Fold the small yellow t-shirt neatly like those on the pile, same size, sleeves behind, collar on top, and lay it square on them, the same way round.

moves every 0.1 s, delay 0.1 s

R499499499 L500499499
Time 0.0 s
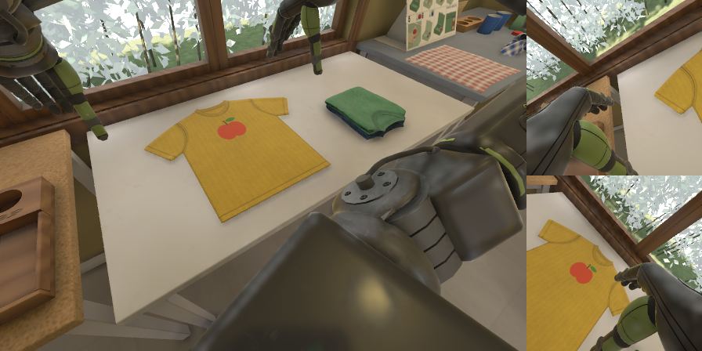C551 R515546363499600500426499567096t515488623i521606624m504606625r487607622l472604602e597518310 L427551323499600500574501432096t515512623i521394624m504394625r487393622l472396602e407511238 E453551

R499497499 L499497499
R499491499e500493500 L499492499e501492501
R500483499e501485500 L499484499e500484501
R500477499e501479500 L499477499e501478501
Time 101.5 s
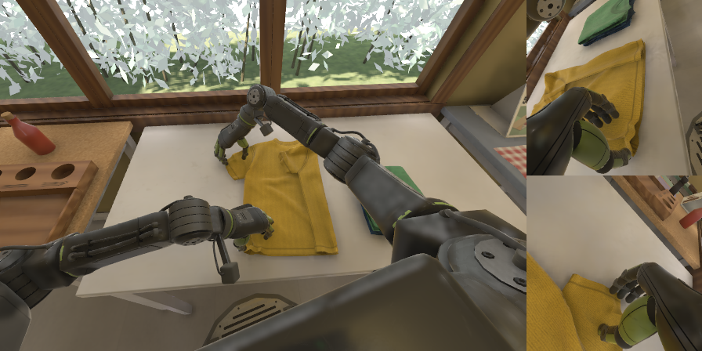C552 R476630369501600501405501469047t515516624i521578626m504578626r487578621l472580610e548584325 L494630299500600499416499446047t515484624i521422626m504422625r487422622l472420609e401591266 E480552

L500501500
R500499499
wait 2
R500500499 L500500499
R500502499 L500501499
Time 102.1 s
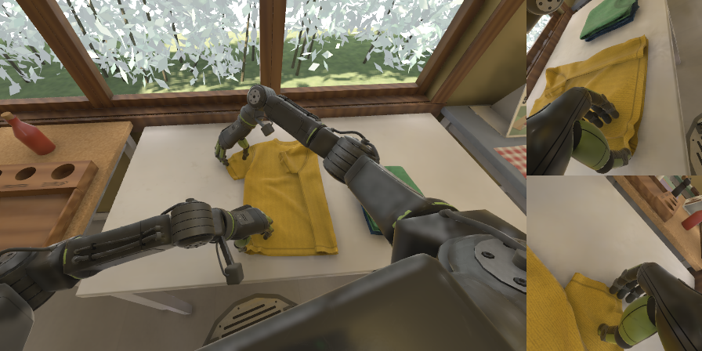C552 R476630369501600501406501467047t515516624i521578626m504578626r487578621l472580610e548584325 L494631299499600499418498443047t515484624i521422626m504422625r487422622l472420609e402592266 E480552

R500503499 L500502499
R500503499 L500503499
R500504499 L500503499
L500503500
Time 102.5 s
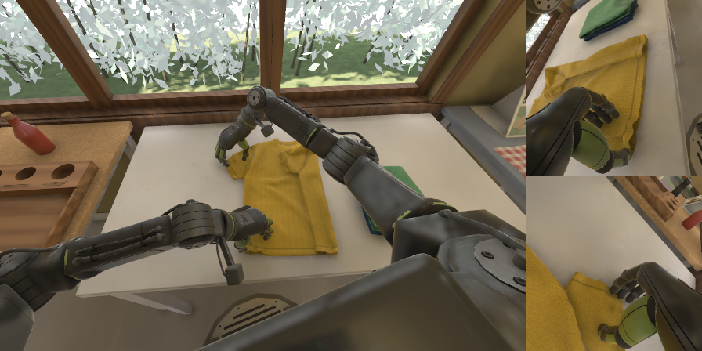C552 R476631369500600501406501467046t515516624i521577625m504578625r487578621l472580610e547585325 L494633299499600499418498443047t515484624i521422626m504422625r487422622l472420609e402592266 E480552

hold
R501504499i499501500 L499502499
L499503499
hold
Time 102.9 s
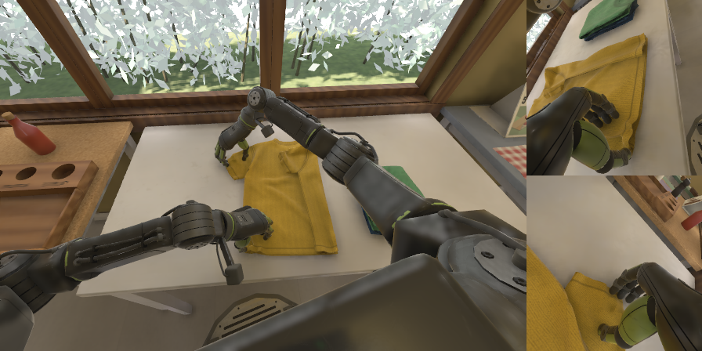C552 R476631369500600501406500467046t515516624i521577625m504577625r487578621l472580610e547585325 L494633299500600499418499443047t515484624i521423626m504423625r487422622l472420609e402593266 E480552

Ri500502500 Li500500499m500499501
hold
Rt501500500
Lm499498501
hold
Lt499500500i500499501
Rm500501501
hold
Lm500498501
Rt500505500i500496500m500496500r500495500l500497500 Lt500495500i500505500m500504501r500506500l500506500
R501504499500500500500m500495500 L499503499500499500500
Rt500505500i500496500l500497500 Lt500495500i500505500m500505500r500506500l500506500
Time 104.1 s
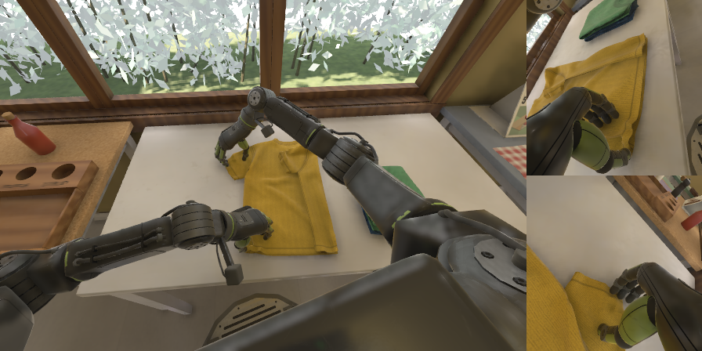C552 R476631369500600501406500467046t515516624i521577625m504577625r487577621l472580610e547585325 L494633299500600499418499443046t515484624i521423625m504423625r487423622l472421609e402593266 E480552

R502503499499500500500t500505500i500496500m500496500r500495500l500497500 Lt500496500i500505500m500505500r500506500l500506500
Ri500496500m500496500l500497500 L499502499t500496500i500505500m500505500r500506500l500506500
Rt500505500i500496500m500496500r500496500l500496500 Lt500496500i500506500m500505500r500506500l500505500
R500504498t500505500i500496500m500496500r500496500l500496500 L500503499500500500500t500495500i500506500m500505500r500506500l500505500
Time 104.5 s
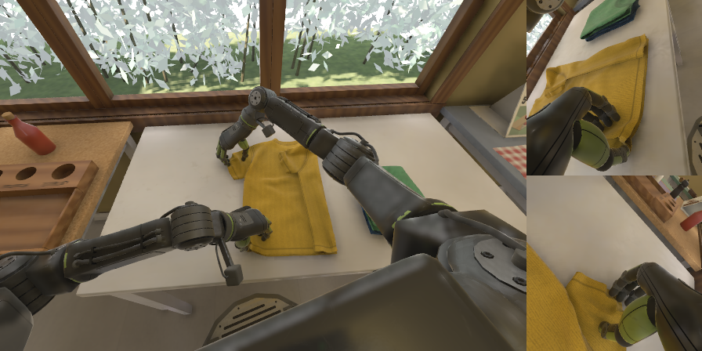C552 R476631370499600500406499467037t515519625i521572625m504571625r487570621l472575610e547585325 L494633299500600500418500442035t515479624i521429626m504429625r487432622l472429609e401593265 E480552

Rt500506499i500496500m500496500r500496500l500496500 Lt500495500i500506500m500505500r500506500l500505500
Ri500496500m500496500r500496500l500496500 Lt500495500i500506500m500505500r500506499l501505500
R500503499t500506499i500496500m500496500r500496500l500495500 Lt500494500i500506500m500505500r500506499l501505500
R501503499t500504500i500496500m500496500r500496500l500495500 L499502499500500500500t500494500i500507500m500505500r500506500l500505500
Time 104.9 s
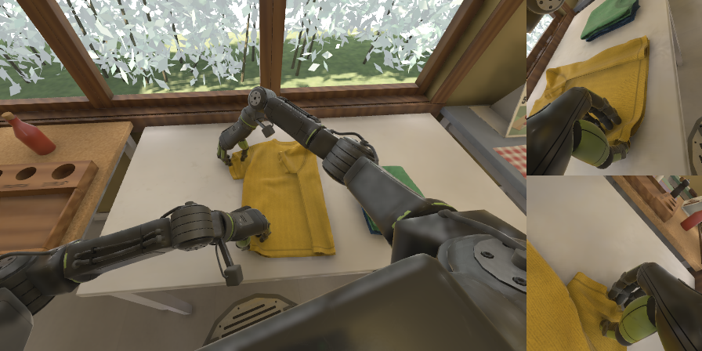C552 R476631369499600500406499467029t515523624i521568625m504566625r487566621l472571610e547585325 L494633300500600500418500443025t515475625i521435626m504435625r487439622l472436609e401593265 E480552

R501503499500500501500t500504500i500496500m500496500r500496500l500494500 Lt500494500i500507500m500505500l500505500
R501504499i500496500m500496500r500496500l500494500 Lt500494500i500507499m500505500r500505500l500505500
R501504499t500504500i500496500m500496500r500496500l501494500 L500503498500500500500t500494500i500508499m500505500r500506500l500505500
Rt500505500i500496500m500496500r500496500l501494500 Lt500494499i500507499m500505500r500506500l500505500
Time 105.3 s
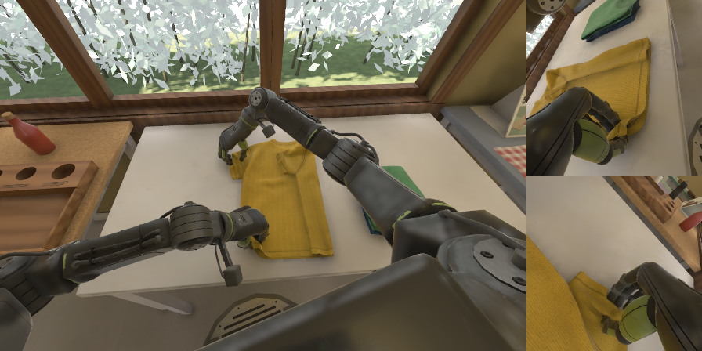C552 R476631369498600500406498467023t515526624i521564625m504562625r487561621l472565610e548585325 L494633299501600500418501443014t515470625i521441626m504440625r487445622l472441609e401593265 E480552

Ri500496500m500496500r500495500l500494500 L499503499t501493500i500506500m500505500r500506500l500505500
R501503499t500505500i500495500m500496500r500495500l500494500 L499503499500500500500t501493499i500506499m500505500l500505500
R501503499499500501500t500505500i500495500m500496500r500495500l500494500 Li500506499m500505500l500505500
Rt500506500i500495500m500496500r500495500l500494499 L500503499500500499500t501498499i500506498m500506500
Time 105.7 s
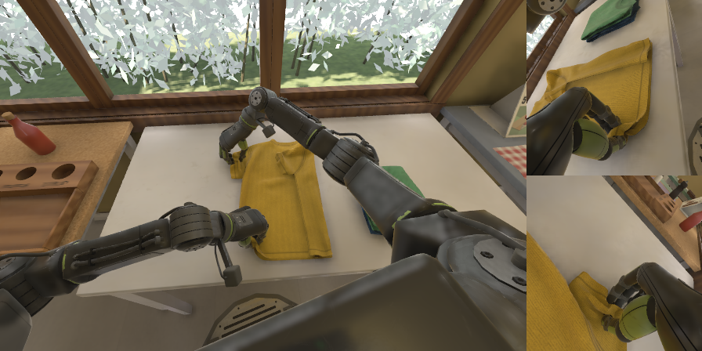C552 R476631369498600500406498467014t515529624i521559625m504557625r487555621l472556610e547585325 L494633299501600500418501443003t514465625i521448626m504447626r487452622l472448609e401593265 E480552

Rt500506500i500495500m500496500r500495500l500495499 Lt501496499i499503499m500502499
Rt500506500i500495500m500496500r500495500 L499503499500500500500t501488497i499506498m500502499
Rt500502499i500494499m500495500 Lt502480494i498509497m501503498
Ri500494499m500495500 Lt503475491i498513495m501505497
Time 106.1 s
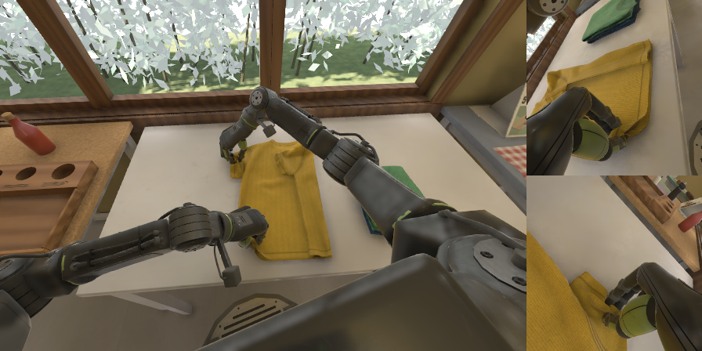C552 R476631369497600499406497467005t515533625i521554626m504553625r487549622l472550609e547585325 L494633299502600501418502443002t514466625i521449626m504449626r487453622l472451609e401593264 E480552

Ri500494499m500495500 Lt503475491m501506497
R501504499t501511498i500497499m500500499
Rt502519495i499494497m500499498 Li500513495
Rt503525492i499491496m500497497
